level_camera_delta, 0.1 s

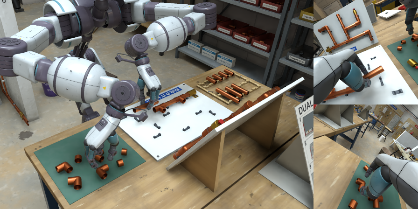R -155 737 716, 1 100 1, -79 1 -62, 21, tips 21 29 153, 22 87 155, 9 55 93. L -15 724 1042, -10 99 -8, -75 -2 66, 6, tips 23 -39 153, 24 -75 155, 9 -56 79. Base. Camera 1607, 2 57 82, 100 -4 0

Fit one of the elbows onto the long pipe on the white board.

R501500500499500500499t500499500i500500500m500499500 L480520489498507501494t502483495i503516495m500500500 B500500500
